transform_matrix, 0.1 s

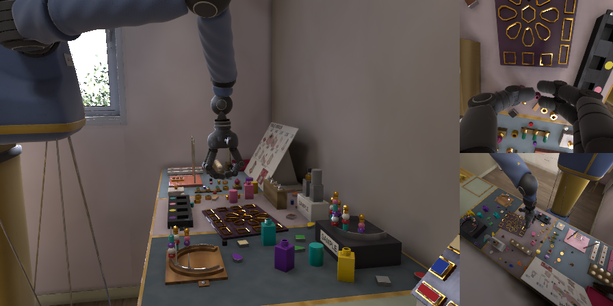R 666 -175 110, 1 -1 -100, -100 -4 -1, 3, tips 0 -14 158, 15 10 159, -15 14 160. Camera 384 -1392 393, 24 96 -15, 97 -24 -1
matrix: 0.036 -0.999 0.014 0.666 -0.999 -0.036 -0.005 -0.175 0.006 -0.014 -1.000 0.110; gripper: 0.003; thumb: 0.000 -0.014 0.158; index: 0.015 0.010 0.159; middle: -0.015 0.014 0.160

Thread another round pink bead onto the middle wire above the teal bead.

matrix: 0.035 -0.999 0.006 0.641 -0.999 -0.035 -0.007 -0.223 0.007 -0.005 -1.000 0.112; gripper: 0.001; thumb: 0.000 -0.013 0.158; index: 0.015 0.011 0.159; middle: -0.015 0.013 0.160
